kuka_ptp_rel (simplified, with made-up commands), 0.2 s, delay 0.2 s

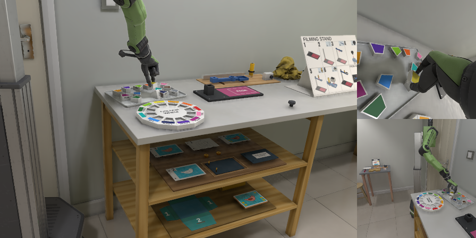R joints -40 55 86 -24 61, 257 -555 75, -7 -22 -97, 94 -35 1, 17, tips 15 23 124, 15 67 125, 6 44 64, -10 42 57. Torso joints 873. Base. Camera -1179 -488 488, 92 -13 -38, -12 -99 6

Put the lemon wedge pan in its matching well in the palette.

PTP_REL {A1 -2.88, A2 1.48, A3 -4.86, A4 11.09, A5 -2.89}
GRIP(2.8)
